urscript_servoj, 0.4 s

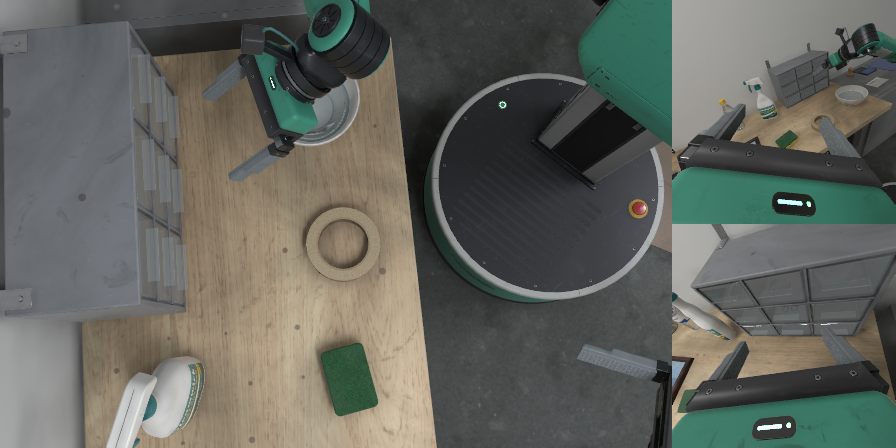R joints 18 66 -6 140 -150 95 73, 513 -433 1063, 75 -36 -56, -51 -85 -13, 110. L joints 42 22 -11 128 -103 76 -30, 517 74 1201, 37 -91 -20, -87 -26 -43, 110. Torso joints 615. Camera 619 -156 1892, -12 -11 -99, -64 77 -1
servoj([0.3086, 1.1595, -0.1117, 2.4373, -2.6252, 1.6636, 1.2656]) # right
rq_move(0) # right
servoj([0.7357, 0.3809, -0.1874, 2.2349, -1.7990, 1.3279, -0.5311]) # left
rq_move(0) # left
set_torso([0.615])

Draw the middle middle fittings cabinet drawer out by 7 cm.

servoj([0.7055, 1.0230, -0.5315, 2.3345, -2.7339, 1.9865, 1.3371]) # right
servoj([0.7380, 0.3812, -0.1864, 2.2354, -1.7974, 1.3290, -0.5292]) # left
set_torso([0.614])
